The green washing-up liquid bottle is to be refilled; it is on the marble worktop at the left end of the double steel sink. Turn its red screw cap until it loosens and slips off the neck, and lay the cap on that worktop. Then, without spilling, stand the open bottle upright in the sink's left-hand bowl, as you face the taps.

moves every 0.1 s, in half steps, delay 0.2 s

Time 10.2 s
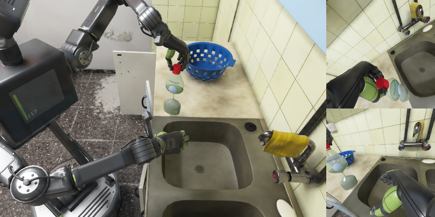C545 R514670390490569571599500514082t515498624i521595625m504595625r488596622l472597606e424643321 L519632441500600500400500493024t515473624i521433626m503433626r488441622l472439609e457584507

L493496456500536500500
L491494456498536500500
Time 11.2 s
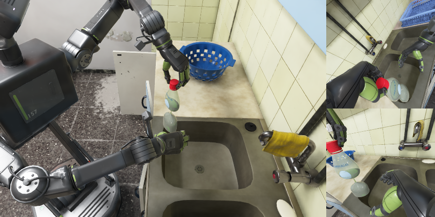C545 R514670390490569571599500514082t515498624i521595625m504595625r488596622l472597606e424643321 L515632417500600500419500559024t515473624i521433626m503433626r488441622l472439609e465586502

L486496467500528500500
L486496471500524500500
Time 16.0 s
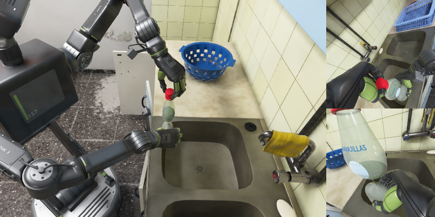C545 R513685407500569573600501500043t515516624i522575626m504574625r488570621l473571609e427643326 L511632405500600500414500550024t512473624i521434626m503433626r488441622l472439609e463572489

R494500500498536502500e490546505 L500492500498402500500t506470489i499520493m501514494e543504429
R494500500500538500500e495538508 L498492498500400498500e553516422
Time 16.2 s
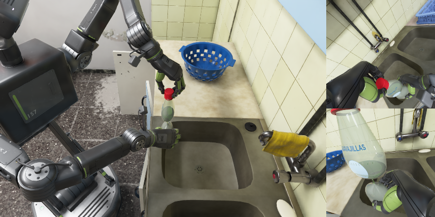C545 R512685407508569572599500489043t516516624i522575626m504574625r488570621l473571609e426642325 L510632405500600501402500519024t513473624i521434626m503433626r488441622l472439609e463568482

R494500498500538500500 L496492498500398498500e555526420
R494500498500532500500 L494494498500406500500e555540430
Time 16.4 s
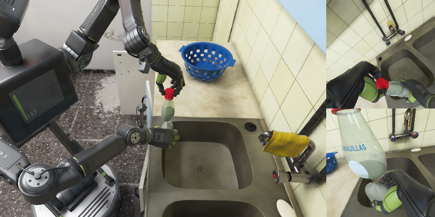C545 R512685407520569569596501472043t516516624i522575626m504574625r488570621l473570609e425649325 L511632405500600500404500472024t514473624i521434626m503433626r488441622l472439609e470570470

R496500498500522500500 L494494500500424502500e553548450
R498500498498514500500 L496496502500448502500t502482495i500511497m501507497e540542469
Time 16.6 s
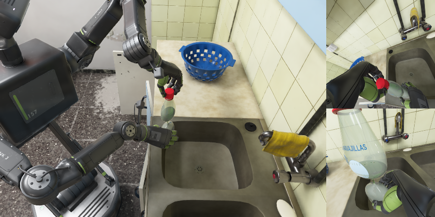C545 R512685406527569567593500462043t516516624i522575626m504574625r488570621l473570609e425650326 L511632405501600500416500445024t515473624i521434626m503434625r488441622l472439609e473571466

L496496502500476500500t500498500i500501500m500501500
Lt500502500i500498500m500498500r500498500l500498500
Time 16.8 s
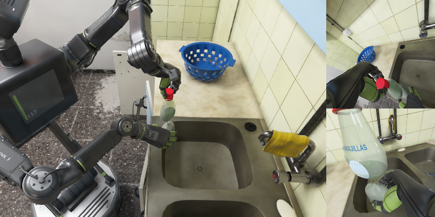C545 R512685406534569564588500453043t516516624i522575626m504574625r488570621l473570609e425653328 L511632405500600500440500420025t515473624i521434626m503434625r488441622l472439609e481578459

R496498500 Lt500503500i499496500m500496500r500495500l500495500
Lt500508499i500491499m500491499r500486500l501490500
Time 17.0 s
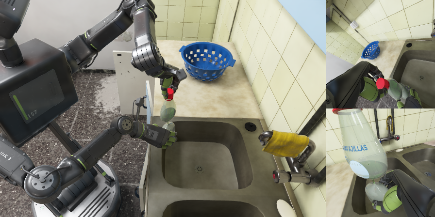C545 R513685406535570563588499452043t516516624i522575626m504574625r488570621l473570609e425653328 L511632405500600500444500417026t515475625i521434626m504434626r488441622l472439609e481579459

Lt500509499i500490499m500490499l500485500
Lt500506500i500494500m500494500r500490500l501489500
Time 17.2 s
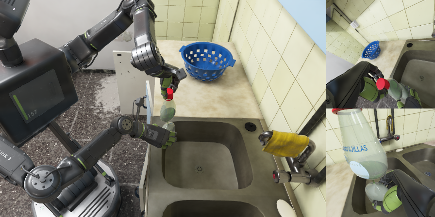C545 R512685406535570563588500452043t515516624i522575626m504574625r488570621l473570609e425653328 L511632405500600500444500417031t515477625i521430626m503431626r488437622l472436609e481579459

Lt500501500i500499500r500494500l500492500
R498494498502498500500 L496498500500510500500t500504500i500496500m501496500r500492500l500492500
